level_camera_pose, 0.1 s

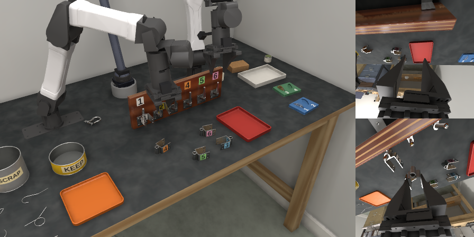R -56 535 801, 11 99 -10, 94 -7 34, 29. L 129 488 952, 8 95 -30, 96 1 28, 44. Camera 645, -1 59 81, 100 1 0
R486634450511599490594493534029 L532622488508595470596501528044

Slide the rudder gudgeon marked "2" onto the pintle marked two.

R488633454503599490592501538019
